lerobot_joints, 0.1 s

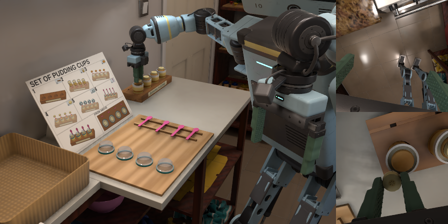R joints 81 106 -76 87 97 -79 41, 265 -705 969, -1 -1 -100, -86 -51 2, 27. L joints -16 140 40 80 129 -91 22, 507 362 1224, 0 0 -100, 0 -100 0, 110. Torso joints 464. Base. Camera 970 736 1560, -47 -77 -43, -86 51 2
{"right_j1.pos": 81.3, "right_j2.pos": 105.6, "right_j3.pos": -75.6, "right_j4.pos": 87.0, "right_j5.pos": 97.5, "right_j6.pos": -78.6, "right_j7.pos": 40.6, "right_grip.pos": 24, "left_j1.pos": -15.6, "left_j2.pos": 139.6, "left_j3.pos": 40.1, "left_j4.pos": 79.8, "left_j5.pos": 129.1, "left_j6.pos": -91.2, "left_j7.pos": 21.7, "left_grip.pos": 100, "t1.pos": 463.6, "forward.pos": 0.0, "left.pos": 0.0, "turn_left.pos": 0.0}

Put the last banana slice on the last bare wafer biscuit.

{"right_j1.pos": 81.0, "right_j2.pos": 105.0, "right_j3.pos": -75.0, "right_j4.pos": 82.0, "right_j5.pos": 97.9, "right_j6.pos": -79.4, "right_j7.pos": 36.4, "right_grip.pos": 24, "left_j1.pos": -15.5, "left_j2.pos": 139.6, "left_j3.pos": 40.1, "left_j4.pos": 79.8, "left_j5.pos": 129.1, "left_j6.pos": -91.3, "left_j7.pos": 21.6, "left_grip.pos": 100, "t1.pos": 463.6, "forward.pos": -0.1, "left.pos": 0.0, "turn_left.pos": 0.0}
